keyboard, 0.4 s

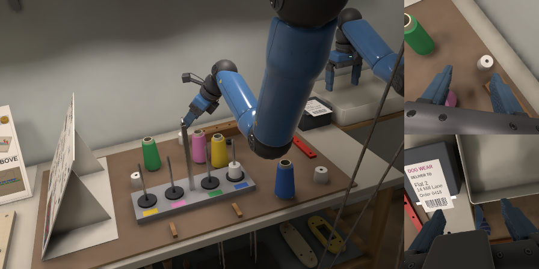R 443 535 1178, 0 100 0, 95 0 30, 94. L -96 557 1059, -55 79 26, 44 1 90, 62. Base. Camera 694, -5 51 86, 99 10 0

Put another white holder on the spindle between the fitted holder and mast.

L> a36 f54 w55 q2
